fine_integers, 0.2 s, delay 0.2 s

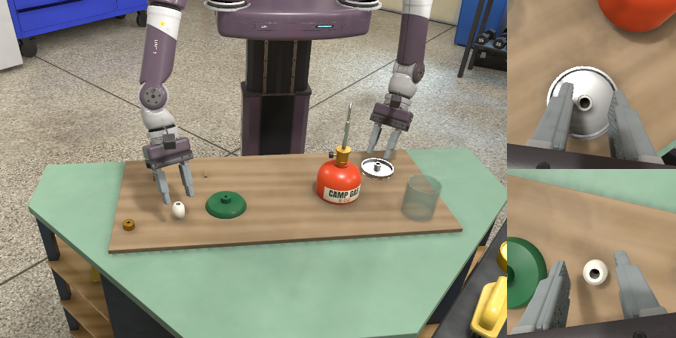R 546 -336 80, 38 18 -91, 41 -91 0, 45. L 390 189 70, 37 -33 -87, -66 -75 0, 36. Base. Camera 1385 -281 711, -82 11 -56, 12 99 3
54553,-33574,7977,-29141,-6205,-6391,4511,38958,18880,7028,26884,-10050,7152,3609,0,0,0

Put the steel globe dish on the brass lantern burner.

54521,-33584,7998,-29138,-6203,-6396,4511,39119,18947,6704,26881,-10051,7145,3609,-7,7,-2
